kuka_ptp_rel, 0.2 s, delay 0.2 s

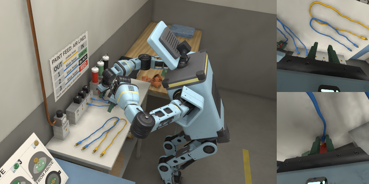R joints 117 -8 -90 54 70 -87 86, 626 53 16, 29 -12 -95, 40 92 0, 19. L joints 141 65 -96 124 90 -88 58, 468 297 131, 31 1 -95, 1 100 1, 34. Torso joints 379. Base. Camera 75 1374 1059, 18 -80 -57, -96 -27 8

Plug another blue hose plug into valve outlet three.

R: PTP_REL {A1 0.03, A2 0.14, A3 0.01, A4 0.30, A5 0.00, A6 -0.05, A7 0.16}
R: GRIP(0.0)
L: PTP_REL {A1 0.05, A2 0.01, A3 0.03, A4 0.12, A5 0.02, A6 -0.05, A7 0.10}
